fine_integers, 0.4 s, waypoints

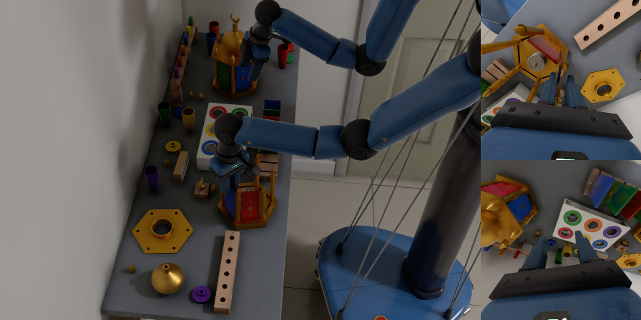R 467 -379 213, 22 -9 -97, -21 97 -14, 54. L 586 18 141, 0 0 -100, 88 47 0, 21. Base. Camera 724 1082 1404, -11 -67 -73, -99 16 0
46712,-37870,21283,-3401,29021,-1771,5421,58560,1754,14060,16210,26873,-34,2072,0,0,0

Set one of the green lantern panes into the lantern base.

46700,-37867,21293,-3401,29018,-1773,5421,56606,-275,17533,14816,27642,-25,2072,-4,7,1
